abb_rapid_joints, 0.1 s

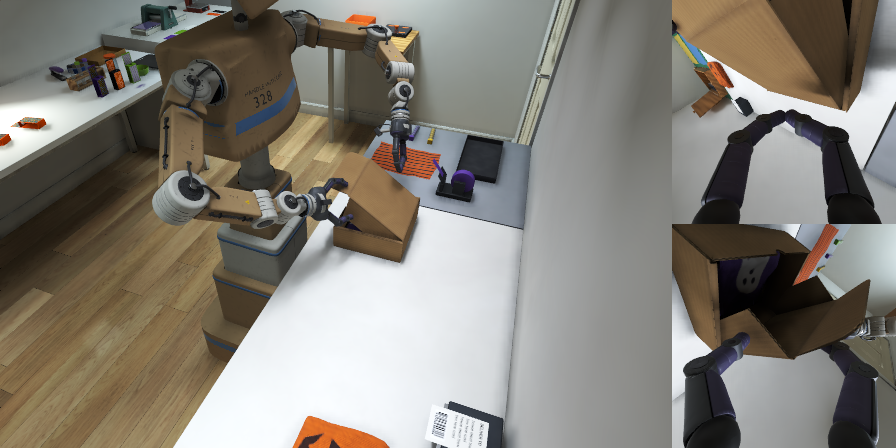R joints 55 60 -99 114 5 3 20, 380 -121 178, 40 84 -37, -38 52 76, 78, tips 0 -49 146, 0 46 146. L joints 79 37 -94 92 -35 4 47, 479 76 199, 24 -69 -68, 19 73 -66, 0, tips 0 9 146, 0 -4 147. Torso joints 569. Base. Camera 734 -1075 947, -29 71 -64, 93 38 0
T_ROB_R: MoveAbsJ [55.1,59.7,-99.4,114.0,4.6,2.8,19.7], vmax, fine, tool0;
T_ROB_R: g_MoveTo 78.5;
T_ROB_R: Set_thumb [0.0,-48.6,146.0];
T_ROB_R: Set_index [0.0,46.5,145.7];
T_ROB_L: MoveAbsJ [79.1,36.6,-93.8,92.4,-34.8,4.3,47.3], vmax, fine, tool0;
T_ROB_L: g_MoveTo 0.0;
T_ROB_L: Set_thumb [0.0,8.7,145.7];
T_ROB_L: Set_index [0.0,-4.4,146.5];
Set_torso [568.5];
Set_base [0.0,0.0,0.0];

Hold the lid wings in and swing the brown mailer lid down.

T_ROB_R: MoveAbsJ [54.9,59.8,-99.5,114.7,4.5,1.4,19.6], vmax, fine, tool0;
T_ROB_R: g_MoveTo 65.7;
T_ROB_R: Set_thumb [0.0,-48.7,145.9];
T_ROB_R: Set_index [0.0,31.5,146.7];
T_ROB_L: MoveAbsJ [81.3,24.1,-95.2,80.1,-40.2,3.9,50.2], vmax, fine, tool0;
T_ROB_L: g_MoveTo 0.2;
T_ROB_L: Set_thumb [0.0,5.7,144.7];
T_ROB_L: Set_index [0.0,-0.3,144.7];
Set_base [0.1,0.2,0.0];
